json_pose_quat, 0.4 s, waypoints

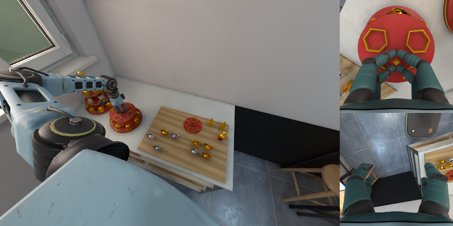R 300 -368 1121, 0 0 -100, 0 100 0, 112, tips 19 -66 131, 19 66 131, -19 66 131, -19 -66 131. L 314 585 871, 0 0 -100, 47 88 0, 0, tips 19 8 131, 19 -8 131, -19 -7 131, -19 7 131. Base. Head 36 52. Camera 113 45 1454, 50 36 -79, 59 -81 0
{"right": {"position": [0.300, -0.368, 1.121], "rotation": [0.002, 0.000, 1.000, 0.002], "gripper": 0.112, "thumb": [0.019, -0.066, 0.131], "index": [0.019, 0.066, 0.131], "middle": [-0.019, 0.066, 0.131], "ring": [-0.019, -0.066, 0.131]}, "left": {"position": [0.314, 0.585, 0.871], "rotation": [0.000, 0.244, 0.970, 0.000], "gripper": 0.000, "thumb": [0.019, 0.008, 0.131], "index": [0.019, -0.008, 0.131], "middle": [-0.019, -0.007, 0.131], "ring": [-0.019, 0.007, 0.131]}, "base": [0.000, 0.000, 0.000], "head": [0.627, 0.907]}

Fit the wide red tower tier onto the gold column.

{"left": {"position": [0.314, 0.584, 0.860], "thumb": [0.019, 0.006, 0.130], "index": [0.019, -0.004, 0.129], "middle": [-0.019, -0.003, 0.129], "ring": [-0.019, 0.003, 0.129]}, "head": [0.626, 0.908]}
